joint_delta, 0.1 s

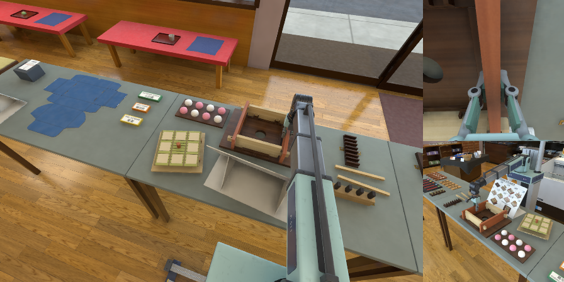R joints -4 82 147 138 0 -82 4, 785 49 59, 0 0 -100, -1 -100 0, 15. Torso joints 704. Base. Camera 25 195 886, 57 20 -79, 33 -94 0

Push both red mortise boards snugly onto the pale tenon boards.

R494500500500500499506485 B500500500
